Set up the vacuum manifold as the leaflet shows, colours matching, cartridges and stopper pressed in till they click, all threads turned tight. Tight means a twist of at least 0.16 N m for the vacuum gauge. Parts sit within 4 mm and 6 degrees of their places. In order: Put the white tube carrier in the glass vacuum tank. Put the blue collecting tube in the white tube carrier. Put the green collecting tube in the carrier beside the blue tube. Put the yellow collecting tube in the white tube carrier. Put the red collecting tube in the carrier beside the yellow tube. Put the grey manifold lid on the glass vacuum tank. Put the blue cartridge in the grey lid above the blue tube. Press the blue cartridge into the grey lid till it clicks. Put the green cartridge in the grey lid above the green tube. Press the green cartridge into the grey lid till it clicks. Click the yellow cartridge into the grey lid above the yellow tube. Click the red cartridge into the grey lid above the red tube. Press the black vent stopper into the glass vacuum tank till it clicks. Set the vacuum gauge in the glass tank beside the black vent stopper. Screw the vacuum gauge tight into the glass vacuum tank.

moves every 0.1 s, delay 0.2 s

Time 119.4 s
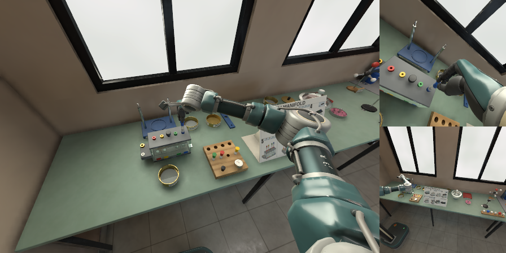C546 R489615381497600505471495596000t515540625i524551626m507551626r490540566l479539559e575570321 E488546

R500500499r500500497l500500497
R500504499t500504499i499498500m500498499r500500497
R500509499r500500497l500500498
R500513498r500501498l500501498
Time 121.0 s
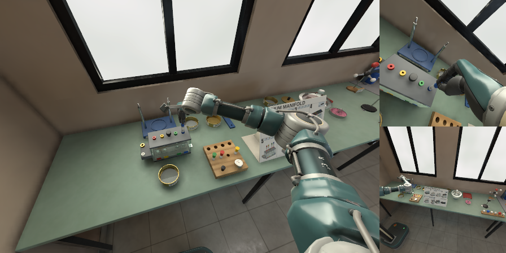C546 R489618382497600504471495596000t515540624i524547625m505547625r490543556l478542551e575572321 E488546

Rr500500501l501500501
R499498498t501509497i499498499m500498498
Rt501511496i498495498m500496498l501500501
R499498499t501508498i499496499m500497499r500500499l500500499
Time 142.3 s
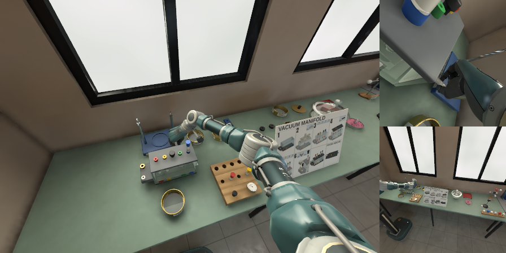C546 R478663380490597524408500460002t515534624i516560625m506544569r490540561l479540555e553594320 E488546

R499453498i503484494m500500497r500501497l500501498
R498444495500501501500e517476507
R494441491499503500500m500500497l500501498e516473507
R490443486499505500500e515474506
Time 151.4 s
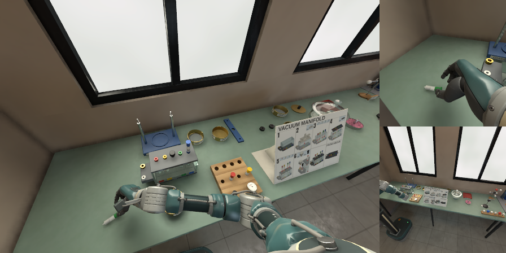C546 R428656296440572463448500585019t515523624i515571625m507544574r490540566l478539559e553629284 E488546

hold
hold
hold
hold
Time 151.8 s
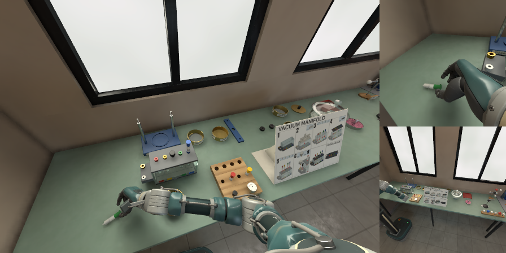C546 R428659296440571463448500586019t515523624i515571625m507544574r490540566l478539559e554630284 E488546

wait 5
R498500499
hold
hold
hold
R496506499500497500500
R492513498500495501500t500501500i500499500
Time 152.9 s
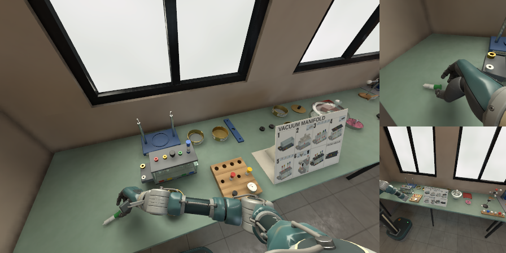C546 R428659296440571463448500586019t515523624i515571625m507544574r490540566l478539559e553630284 E488546

R489517498500494501500t500504499i500495499
R489517496501495500500t500502500i500498500
R490516495501497500500t500501500
R491515493t500504500i500496500m500500499r500500499l501500499
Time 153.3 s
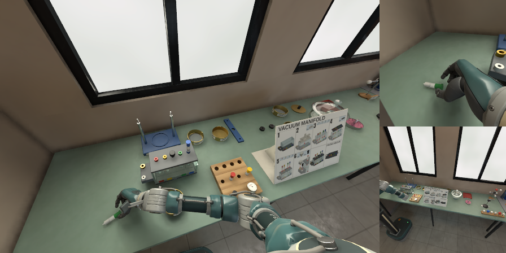C546 R425665295442571459442500581015t515525624i515568625m507544574r490540566l478539559e550629287 E488546

R495511495t500500501i500498500m500500501r500499500l501500500
R498506497t500503500i500495500r500500501
Rt500503500i500496500r500500501l500500501
R499500499t500505500
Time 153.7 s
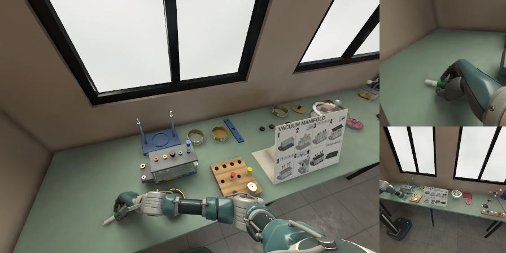C546 R423669294442571459441499581013t515526624i515566625m507544574r490540566l479539559e548630285 E488546

Rt500504500i500495500
Rt500504500i500496500
Rt500504500i501496500
Rt500501500i500498500
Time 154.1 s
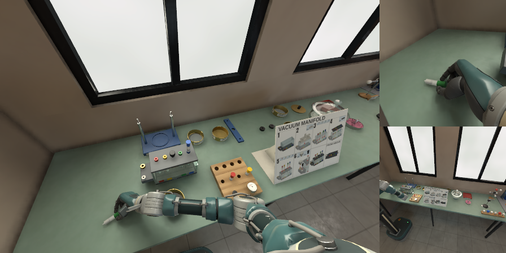C546 R422669294442571459441499581006t515531624i515561626m507544575r490540566l479539560e547630285 E488546

Rt500507498i501492498m500500498r500500498l500500499
Rt501513496i502486495m500500497r500500497l500500497
Rt501517494i503483493l501500497
Rm500500497r500500497
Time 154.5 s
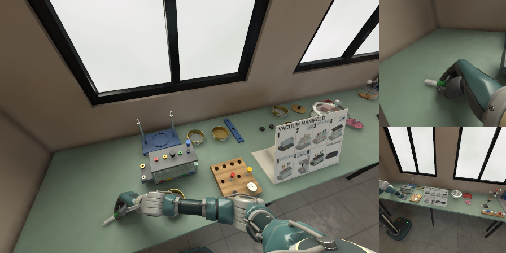C546 R422669294442571459441499581004t515532624i516559626m507544573r490540565l479539559e548630285 E488546

Rt502517494i503483494m500500497r500500497l501501497
Rm500500497
R499495499m500500497r500500497
R499482499m500500497r500500497l500500498e501495509
R502468501500499499500e504492514
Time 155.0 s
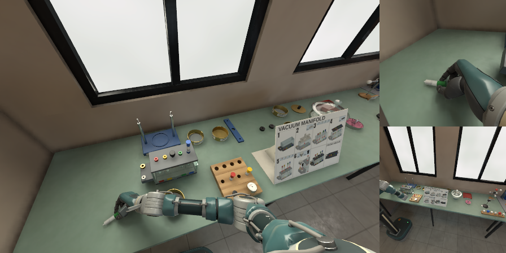C546 R422669294442571459441499581003t515533624i516559626m507544569r490540561l479540555e548630285 E488546

R508457504502498497500m500500497r500501497l500500498e507487521
R517453507505497494500
R528457512508495490500
R536465515510494488500m500500497r499501499l500501499
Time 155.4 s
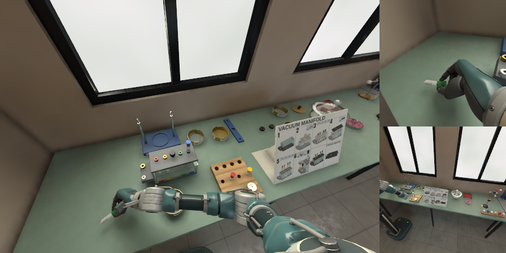C546 R425656295445573459440499580003t515533624i516559626m507544566r490541558l479540553e551625292 E488546

R539472517511493487500
R540477517511493487500e524466529
R541481518512493486500i503483493m500501499r500501499l500501499
R542485517512493487500
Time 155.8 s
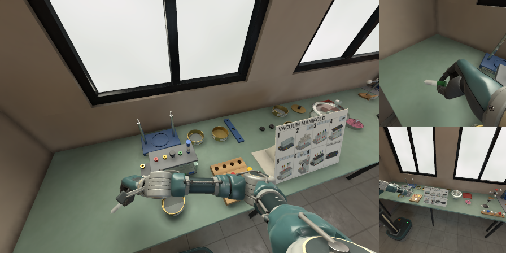C546 R440642301461586467434499575003t515533624i516559626m507544563r490542557l478541552e559613304 E488546

R541487517513493487500
R541488517513493487500
R541489517513493488500
R542491516513493488500
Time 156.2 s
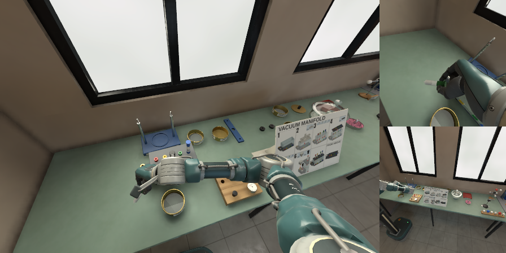C546 R458637310480596481427498568003t515533624i517558625m507545562r490542556l478542551e570601310 E488546

R542491516514493489500e531472500
R542492516514493489500e531472497
R541492516515493489500e532474493
R541492516515493490500
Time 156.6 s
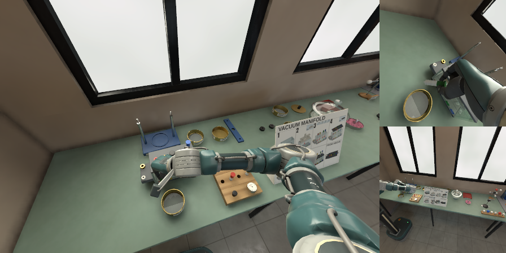C546 R476633317496600499421498561003t515533624i517558625m507545562r490542556l478542551e582590310 E488546

R542493516515493490500
R543494516515493490500
R543496516515493491500
R542498516516493492500
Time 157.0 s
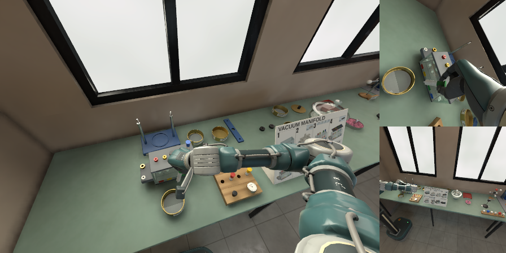C546 R494630326510597520415497552003t515533624i517558625m507545562r490542556l478542551e595582304 E488546

R543501516516493492500t503517495r500501500
R543503515516493492500
R543507516516494492500
R541515515516494493500
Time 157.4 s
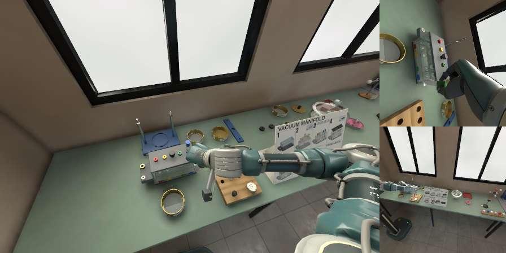C546 R512629334517589543410497543003t516533624i517558625m507545562r490543556l478542551e608574291 E488546

R537527514515495494500
R529534510511496496500
R515532504506497498500
R504523500
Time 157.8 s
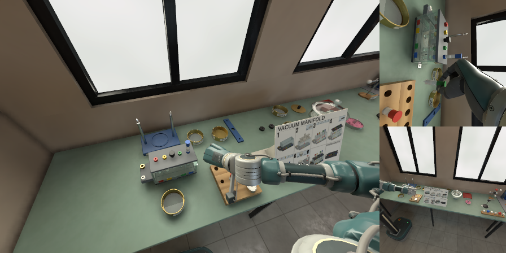C546 R528637341521576562406497535003t516533624i517558625m507545562r490543556l478542551e615571280 E488546

R499511499
hold
R499499499
hold
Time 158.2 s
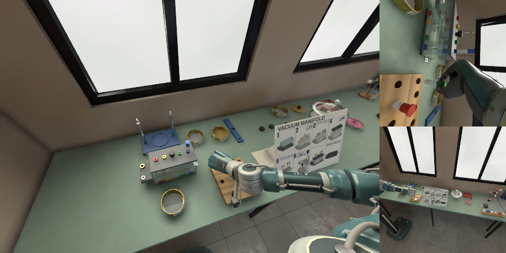C546 R531645342520574565406497533003t516533624i517558625m507545562r490543556l478542551e614573280 E488546

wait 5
R500506500
R501513501e498503503
R501517501e497505504
R500515500
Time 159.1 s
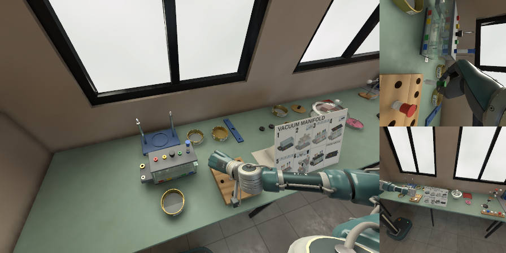C546 R531647342520574565406497533003t516533624i517558625m507545562r490543556l478542551e614574281 E488546

R499510498
hold
hold
hold
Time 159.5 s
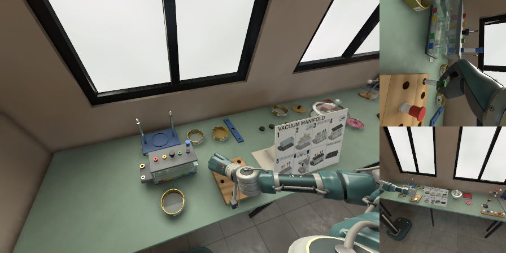C546 R531652342520574565406497533003t516533624i517558625m507545562r490543556l478542551e613575281 E488546

R500501499
R500503499
R499505499
R499505499
R499505499
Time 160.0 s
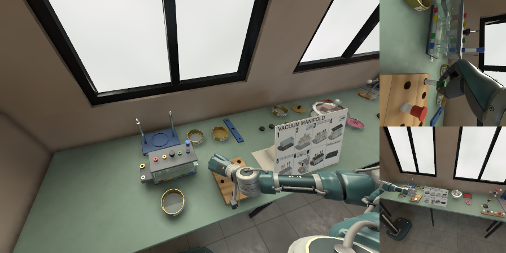C546 R531653342520574565406497533003t516533624i517558625m507545562r490543556l478542551e613576282 E488546

R499505499t504517494
R499506499
R499505499
hold
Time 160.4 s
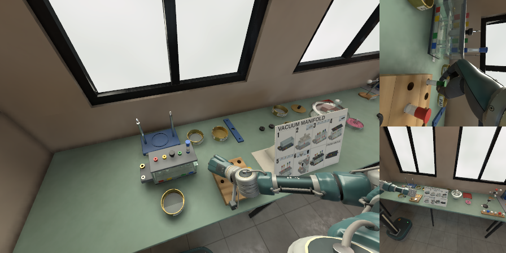C546 R531655342520574565406497533004t517533624i517558625m507545562r490543556l478542551e612577282 E488546

hold
Rt501517494
hold
Rt500510497i501490497
R500499499t500502500i500498500
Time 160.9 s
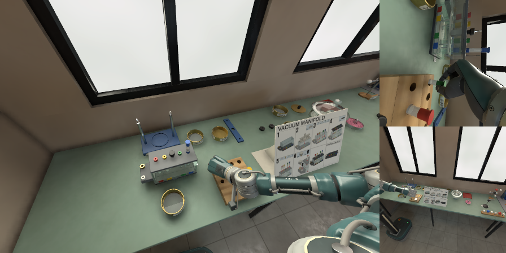C546 R531656342520574565406497533003t518533624i517558625m507545562r490543556l478542551e612578282 E488546

R500498499t500499500i500501500
Rt500498500i500501500
Rt500498499i500502499
Rt501498500
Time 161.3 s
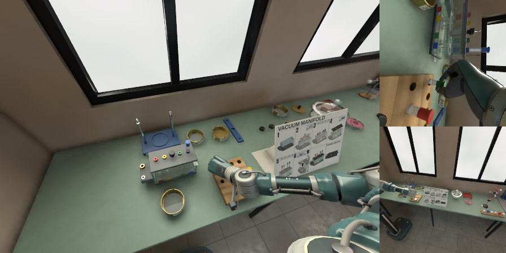C546 R531656342520574565406497533007t517531625i516560626m507545562r490543556l478542551e612578282 E488546

Rt500493500i500508500m500499503r500499502l500499502
Rt499489500i499513500m500500504r500497504l500499503
Rt498485500i499516500m500498508r500498506l501498506
Rt498490500m499498508r500499504l500499504
